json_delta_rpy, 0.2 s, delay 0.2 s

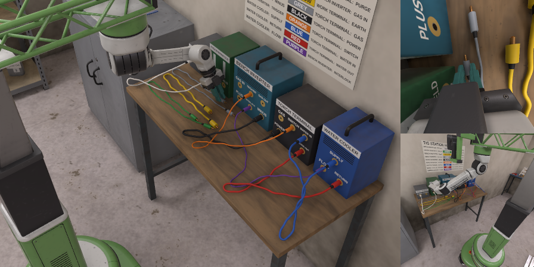R 826 138 841, 19 -36 -91, -98 0 -21, 15. Base. Camera -205 -1037 2085, 45 58 -68, 78 -63 -2

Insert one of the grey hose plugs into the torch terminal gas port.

{"arm": {"position": {"x": -4.6, "y": -5.1, "z": 22.6}, "rotation": {"roll": -0.1, "pitch": 0.2, "yaw": 1.8}, "grip": 0.00}}
